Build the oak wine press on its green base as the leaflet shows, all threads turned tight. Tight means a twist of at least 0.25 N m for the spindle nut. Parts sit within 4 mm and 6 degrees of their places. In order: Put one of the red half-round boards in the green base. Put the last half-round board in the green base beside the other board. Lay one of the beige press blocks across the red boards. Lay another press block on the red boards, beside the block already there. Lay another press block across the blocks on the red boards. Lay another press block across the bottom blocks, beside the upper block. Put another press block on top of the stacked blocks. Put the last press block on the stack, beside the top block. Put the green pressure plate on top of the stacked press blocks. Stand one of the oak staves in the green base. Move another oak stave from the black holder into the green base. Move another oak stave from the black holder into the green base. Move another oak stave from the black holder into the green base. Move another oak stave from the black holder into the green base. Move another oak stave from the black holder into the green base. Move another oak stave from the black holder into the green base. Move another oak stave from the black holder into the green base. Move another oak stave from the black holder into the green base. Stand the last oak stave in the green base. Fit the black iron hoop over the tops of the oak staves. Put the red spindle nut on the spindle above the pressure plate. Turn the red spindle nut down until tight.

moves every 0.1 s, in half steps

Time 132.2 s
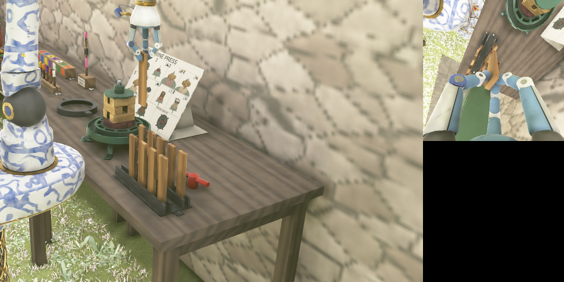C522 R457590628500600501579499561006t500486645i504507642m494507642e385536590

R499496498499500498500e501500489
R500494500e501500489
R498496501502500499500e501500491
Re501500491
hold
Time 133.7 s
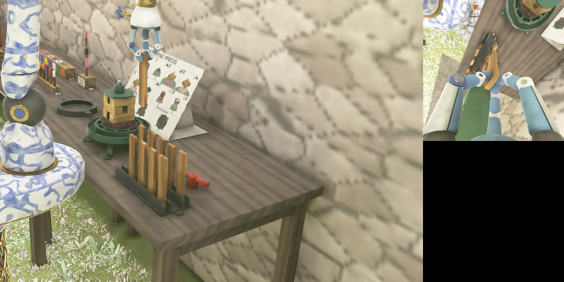C522 R457590628501600500579499561006t500486645i504507642m494507642e387536587

hold
hold
hold
R489498512498502501500
R476500529500506500500
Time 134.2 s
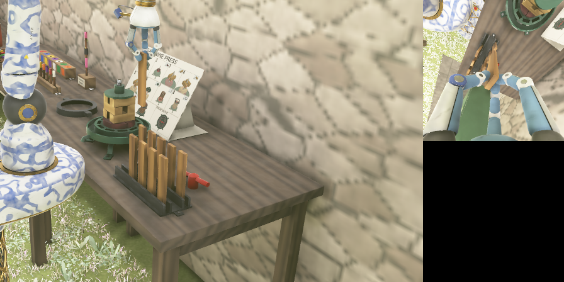C522 R456590630500600500580500560006t500486645i504507642m494507642e388536586

R451510551500518500500
R429522568500530500500
R418530578500536500500
R414532580501538502500
R414532580501540502500
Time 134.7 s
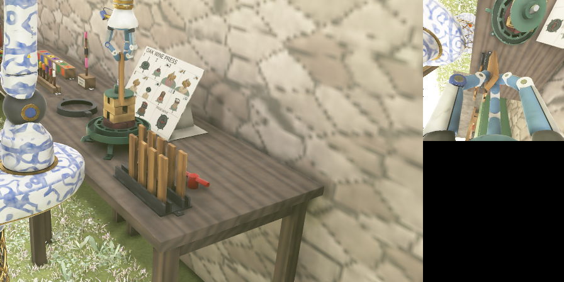C522 R436597649500600499594500534006t500486645i504507642m494507642e384535587

R415532582502540499500
R417534583502542499500
R421536582501544502500
R428538586501546502500
R437542591503548501500
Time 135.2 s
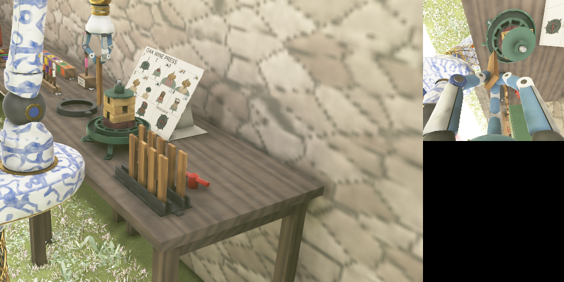C522 R414608672500600499600500493006t500486645i504507642m494507642e389536594

R454548594503552501500
R475552594502554499500
R506558584502554499500
R527562571502550499500
R531552545503534501500
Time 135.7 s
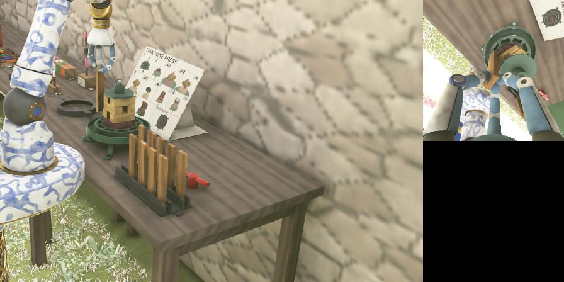C522 R413623694500600499585500448006t500486645i504507642m494507642e400544615

R525538519503516501500
R516520503502506499500
hold
hold
hold
hold
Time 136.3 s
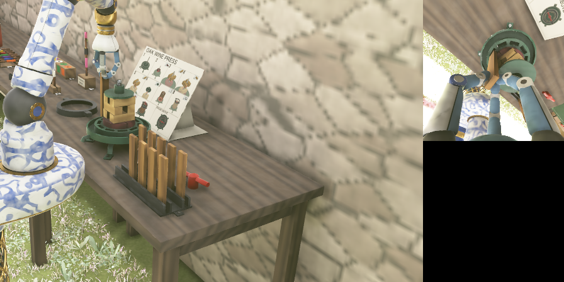C522 R415627696500600500583500444006t500486645i504507642m494507642e402546618

R502506506
R503512510
R502514508
R501514502
R499514498
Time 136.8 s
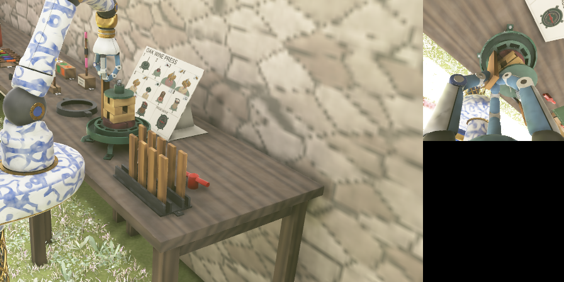C522 R416630697500600500583500444006t500486645i504507642m494507642e403547619

R499512498
R500506500
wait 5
R500498500
hold
hold
R500510500
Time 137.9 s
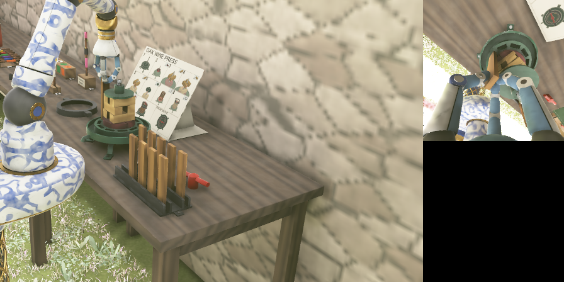C522 R415631697500600500583500444006t500486645i504507642m494507642e403547620

R500518500
R500520500
R500516500
hold
hold
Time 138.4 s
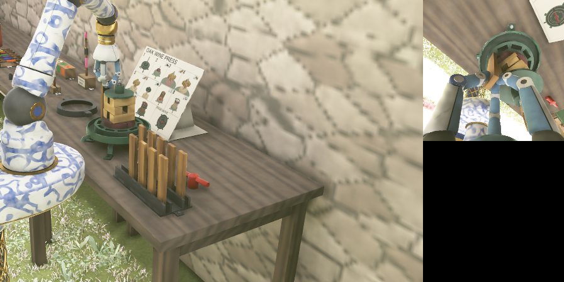C522 R416635697500600500583500444006t500486645i504507642m494507642e404548621

hold
R499502498t500516491i485488488m515489488
Rt500501500i499500500m501500500
R500498500t500499500i501500500m499500500
R501496502t500499500i501501500m499501500
R500490500t500499499i501500499m499500499
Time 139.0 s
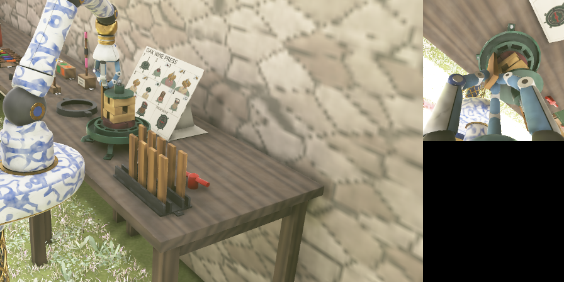C522 R415635697500600500583500444011t500483646i506509643m492509643e404548621

R499480498t500498499i502501499m498501499
R504456492500496500500t500491500i511504502m490504502
R510436480500488500500t500483501i518507504m483507504
R523436447500472500500t500487501i518506503m484506503
R536446415500458500500i512504502m489504502
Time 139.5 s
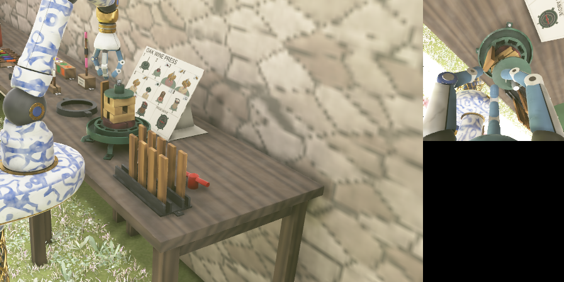C522 R418623691500600500588500453040t500468646i521514646m478514645e401544613

R545466396500452500500i507502501m494502501
R547488389498452501500
R548504386498452501500
R550514386498454501500
R549524388498456501500
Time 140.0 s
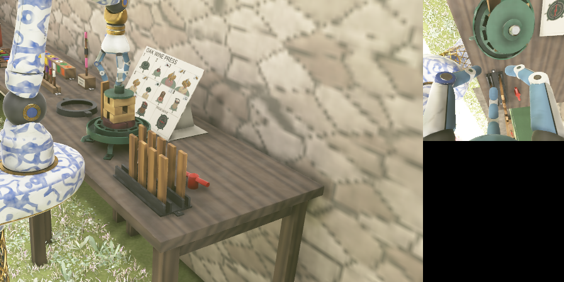C522 R431620662500600501600500496049t500467646i528516647m472516646e391537593

R549530388498456501500
R549534388498456501500
R549538388497456499500
R549542390499458498500
R548542393500460500500
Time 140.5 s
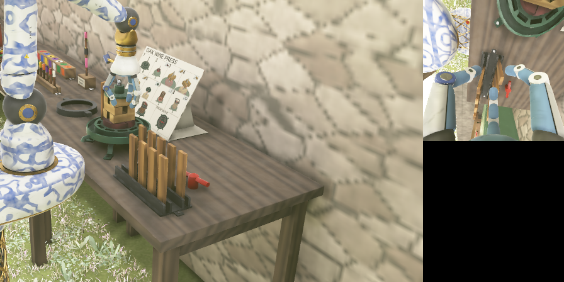C522 R444630632500600501593500537050t500467646i528516647m472516646e384535586

R546542393498460501500
R543542403497464499500
R530538430497476499500
R518532459497488499500
R509520482
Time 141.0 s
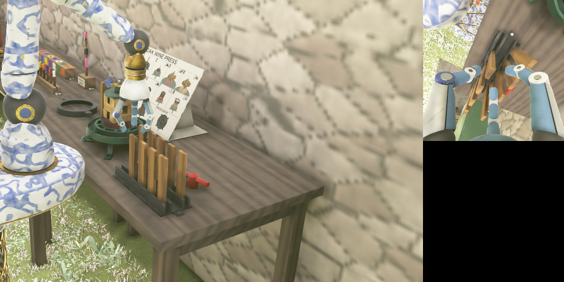C522 R453640610500600501580500560050t500467646i528516647m472516646e388536585

R503506495
hold
hold
R500508500t500502500i498498500m502499500
R500518500t500507500i493496500m507496500
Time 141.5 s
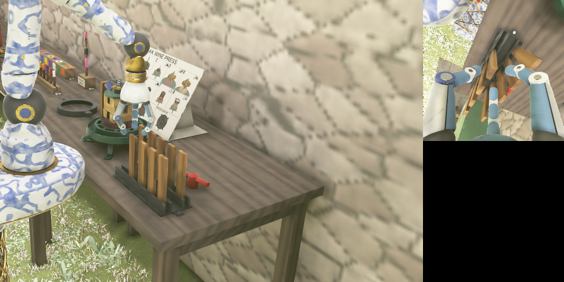C522 R453641610500600500580500560049t500467646i528516647m472516646e389536585

R502530499t500511500i490494500m510494500
R502536499500498500500t500511500i489494500m510494500
R502528499t500511500i489494500m510494500
R500514500t500511500i493496500m509495500
R500504500t500508497i489494494m510494495
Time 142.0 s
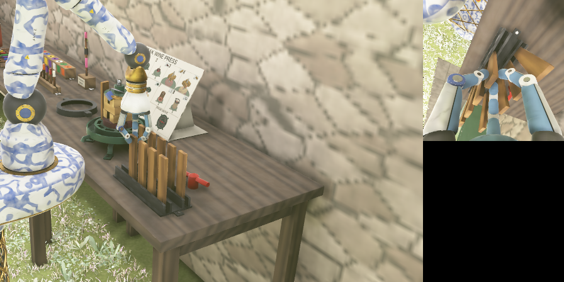C522 R454648610500600500579500561018t500483647i514509647m486509647e394536587

Rt500518490i476486483m523486484
Rt500528480i467479469m532479470
R500498500t500531478i473479473m528480473
R500488500t500532477i472480471m529480471
R500476500t500530479
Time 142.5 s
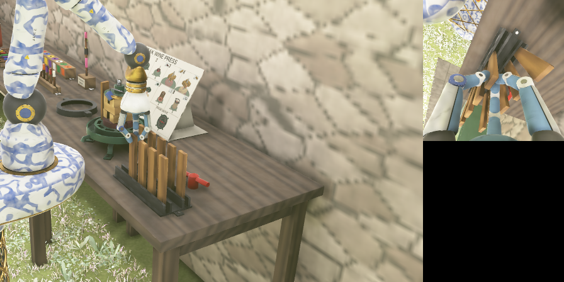C522 R454648610500600500579500561006t500485645i505507642m494507642e393536586

R500460500i472479472
R500446500
R500452500
R500468500
hold
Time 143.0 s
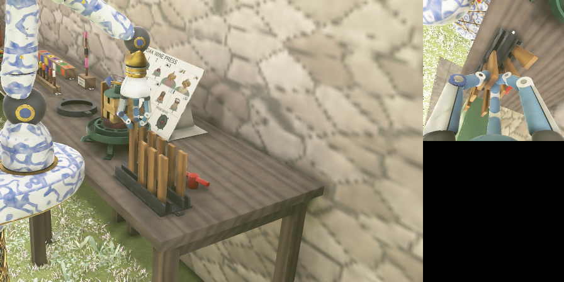C522 R454637610500600500579500561006t500485645i504507642m494507643e387536584

R500496500
hold
hold
R492492515
R482482531500504500500
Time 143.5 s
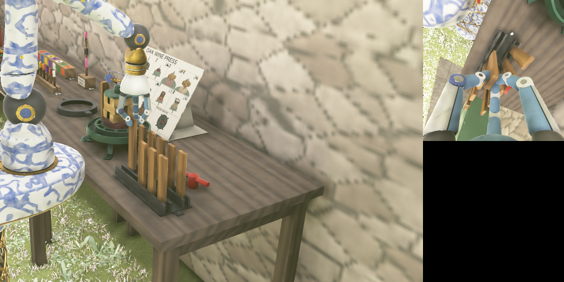C522 R453635612500600500580500560006t500485645i504507642m494507643e386535584

R464476558500510500500
R445474585500518500500
R432476597500522500500
R426480599500522500500
R423482602500524500500
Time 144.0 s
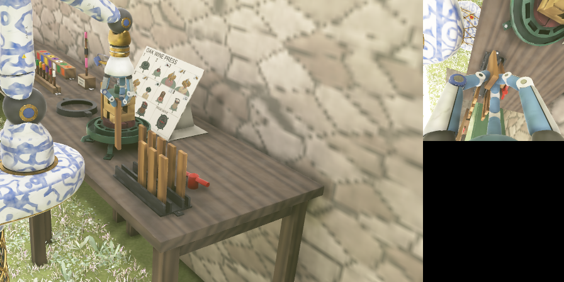C522 R436629635501600499589500545006t500485645i504507642m494507643e381535584

R424484604503524501500
R426486603503526501500
R428486605501526502500
R434488609503528501500
R443490612503528501500
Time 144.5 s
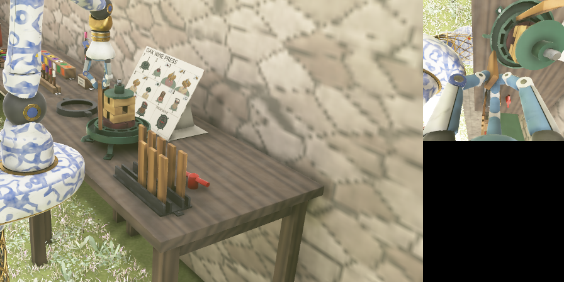C522 R417625664501600499598499521006t500485645i504507642m494507643e387536592

R456494614502528499500
R472500610502528499500
R490508581503522501500
R503512549503512501500
R505508523
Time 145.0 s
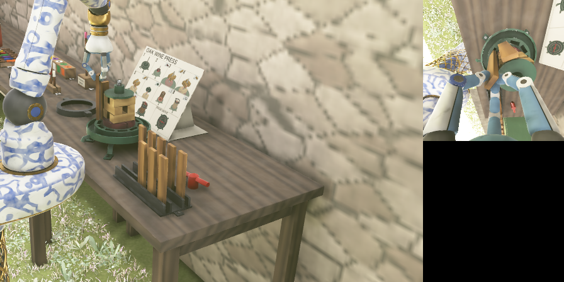C522 R412626686500600499600500503006t500485645i504507642m494507643e399541609

R502504508
hold
hold
R503506501
R501514502
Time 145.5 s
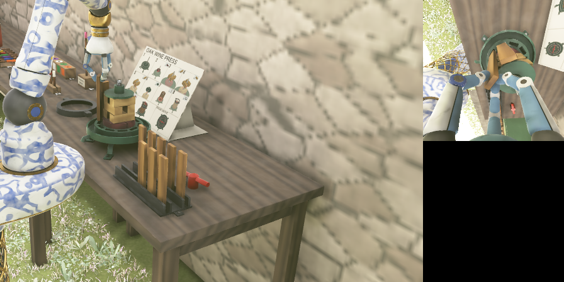C522 R412627687500600500600500503006t500485645i504507642m494507643e400542609

R501516502
R500514500
R499512498
R499512498
hold
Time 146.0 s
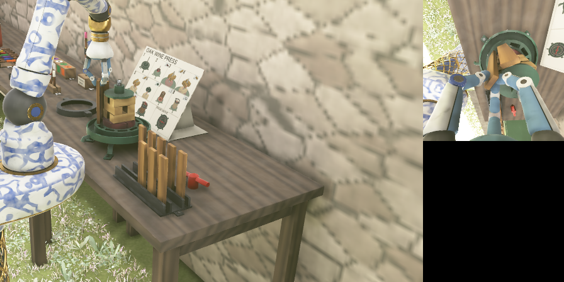C522 R412631687500600500600500503006t500485645i504507642m494507643e401542611

hold
hold
R500510500
R500518500
R500518500
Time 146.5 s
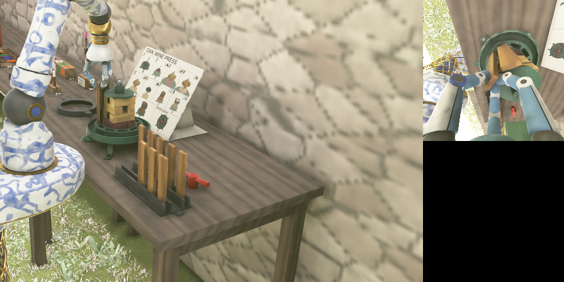C522 R412634687500600500600500503006t500485645i504507642m494507643e401543611

R500514500
R500508500
hold
hold
R500502500t500523486i478483480m523484480
Rt500508496i492494494m509494494
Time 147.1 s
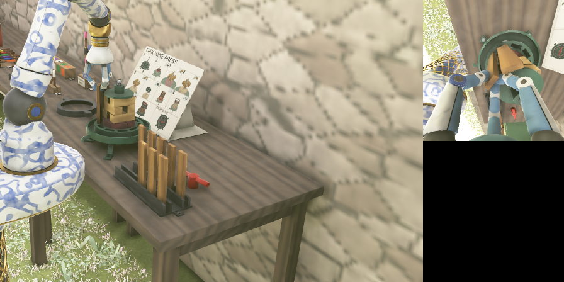C522 R412635687500600500600500503006t500485645i504507642m494507643e402543612

Rt500499500i500500501m499500500
R500496500t500499500i501501500m499501500
R500490500t500499500i501501500m499501500
R501482497t500499499i502501499m499501499
R504466486t500495500i507503501m494503501
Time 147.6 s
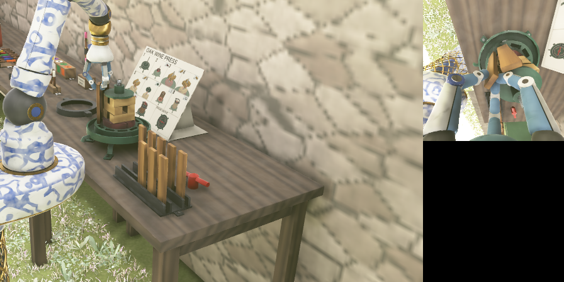C522 R412633687500600500600500503012t500482646i507509643m492509643e401543611

R509454468500498500500t500487500i515506502m486506502
R523466432500490500500t500486501i518507503m483507503
R538486400500482500500t500491501i515505503m486505502
R548498386498478501500
R552506385498476501500m496501501
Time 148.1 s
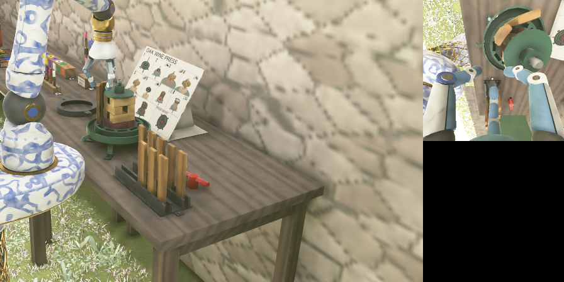C522 R420627666500600501599500515046t500468646i526516646m474516646e391537595

R557510388498476501500i502501500m498501501
R561512386498476501500
R562516392498476501500m499500500
R565518393497476499500i501500500
R567518393497476499500
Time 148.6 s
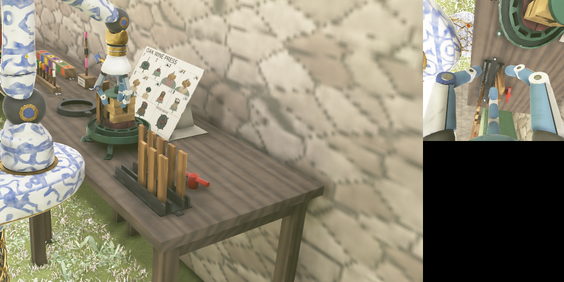C522 R436630636500600501593500537049t500467647i528517646m472516647e382535585

R569520394498476501500
R570522396498476501500
R571522398497478499500
R567524401499480498500
R563526409499480498500
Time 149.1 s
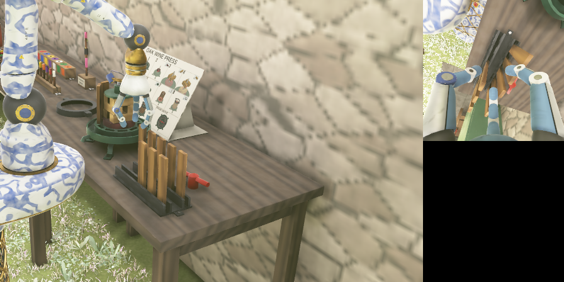C522 R455636608499600501583500556050t500467647i528516646m472516647e387536584

R548524432497488499500
R529520459
R513512481
hold
R501500497
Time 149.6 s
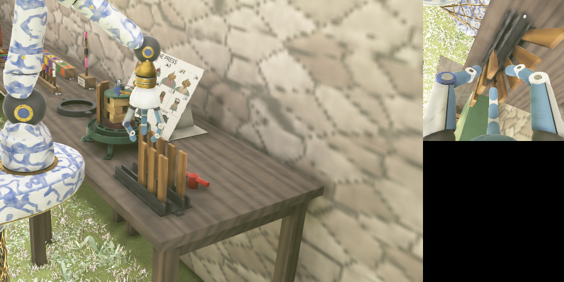C522 R462641598500600500580500560050t500467647i528516646m472516647e394536585

hold
Rt500502500i499499500m502499500
R501508502500498500500t500507500i494497500m506496500
R501516502t500512500i490494500m510494500
R503528501t500512500i490494500m511494500
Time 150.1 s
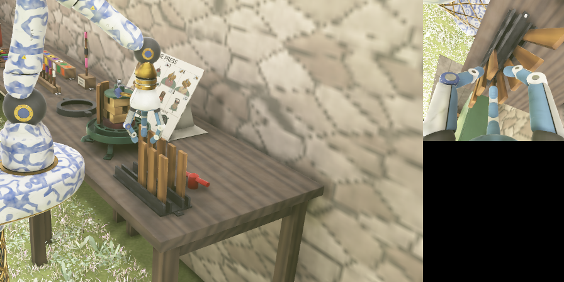C522 R462642598500600500580500561038t500474647i524514647m477513647e395536585

R503536501499498498500t500512500i490494500m511494500
R503530501t500505500i490494500m510495500
R500518500t500505500i495497500m505497500
Rt500500499i495497499m500500499
R500502500t500512494i489493493m512492492
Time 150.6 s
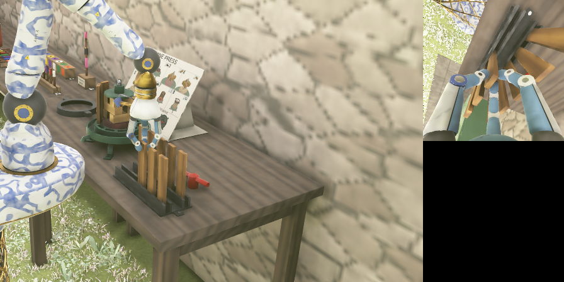C522 R462649598501600500579500561016t500483647i513508647m488508647e398537586

Rt500523487i476485482m525484481
Rt500532479i469480471m533479470
R500490500t500533477i473479473m527479473
R500478500i475479475m525479475
R500462500t500531478i472480472m524478475
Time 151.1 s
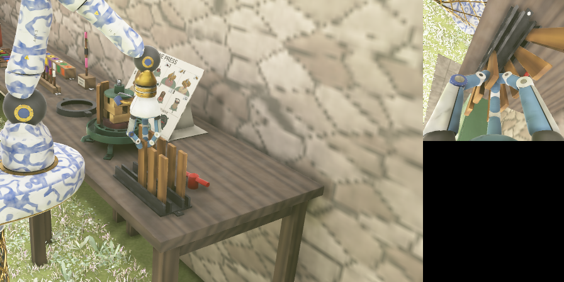C522 R462647598501600500579500561006t500485646i506507643m495507643e397537586

R500448500t500531479m524478476
R500450500
R500466500m528480471
R501482502
hold
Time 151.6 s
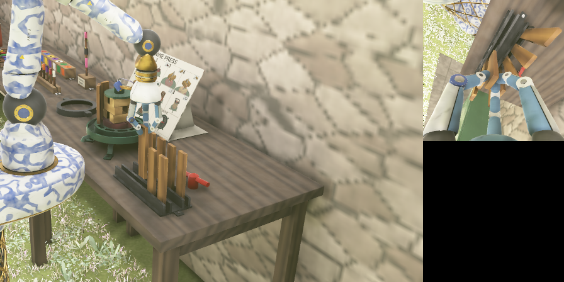C522 R462636599501600500579499561006t500486646i505507643m495507643e391536584

hold
hold
hold
R493490511
R482480529
R462476560
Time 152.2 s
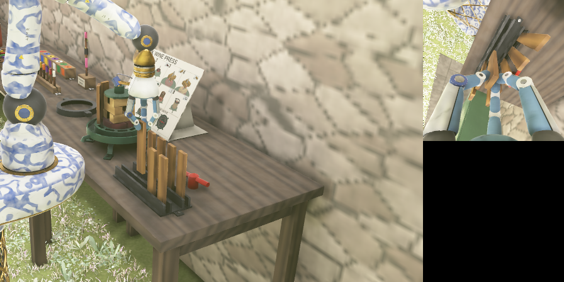C522 R459633603501600500579499561006t500486646i505507643m495507643e389536584

R446478586
R436480602
R433480607501502502500m528479472
R431482608
R430484610
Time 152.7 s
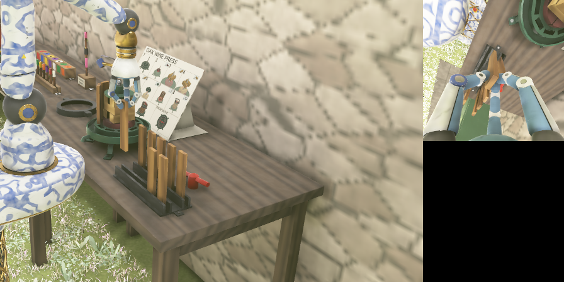C522 R442628631501600499580500561006t500486646i505507643m495507643e383535584

R432486610
R432486612
R433488613501500502500
R433490613
R436492610
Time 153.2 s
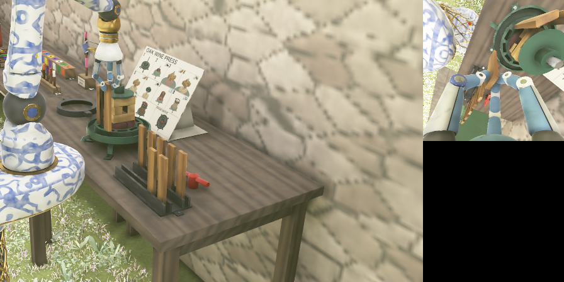C522 R423625662500600498580501560006t500486646i505507643m495507643e389536592

R442496602503502501500
R459504576
R478510549
R493508523
R498504507
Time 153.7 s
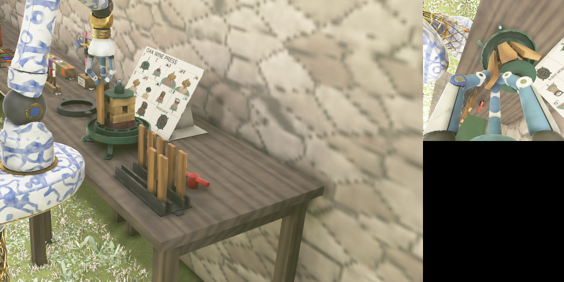C522 R416626677500600499580501560006t500486646i505507643m495507643e396539602

hold
hold
R501506502
R501514502
R501516502
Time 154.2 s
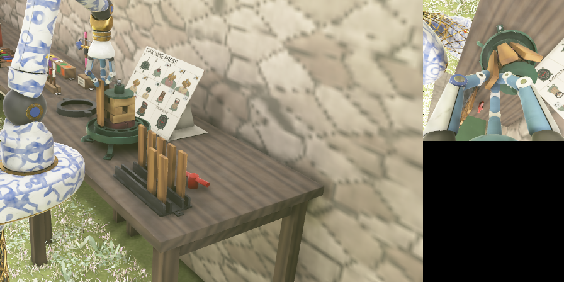C522 R416628677500600499580501560006t500486646i505507643m495507643e396539603

R500512500
R500512500
R502512499
R502508499
hold
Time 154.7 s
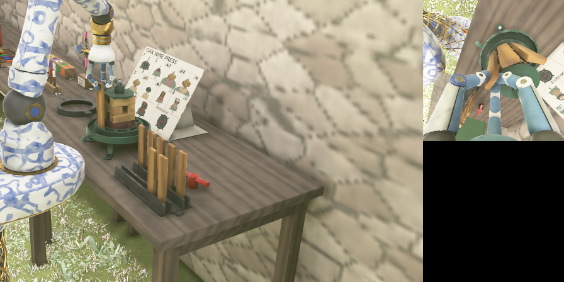C522 R416631677500600499580501560006t500486646i505507643m495507643e397539604

hold
R500508500
R500518500
R500520500e511504503
R500514500
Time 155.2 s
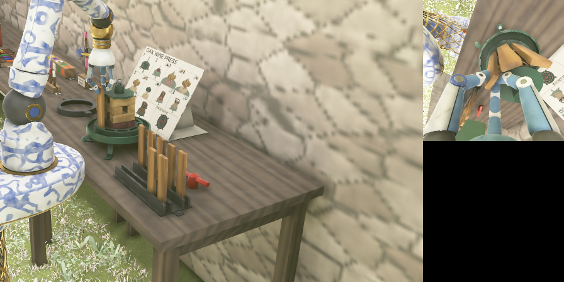C522 R416635677500600499580500560006t500486646i505507643m495507643e398540604

R499506498
hold
R500500500
hold
R500500500t500524486i478484481m522484481
R500502500t500509496i492494495m508494495
Rt500499500i501500500m499500500
R500498500t500499500i501501500m499501500
